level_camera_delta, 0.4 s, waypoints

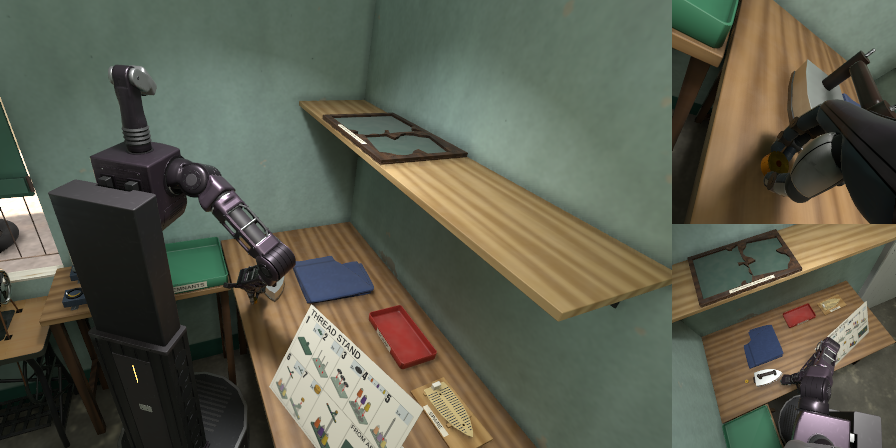R -238 1008 1081, 0 100 -1, 10 1 100, 18, tips 12 23 104, 20 53 105, 5 54 105, -9 36 47, -18 35 43. Base. Camera 1048, 4 51 86, 100 -8 0

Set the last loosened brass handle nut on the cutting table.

R498524500500506500485t501508498i499495499m500496499r500499501l500500500 B500500500
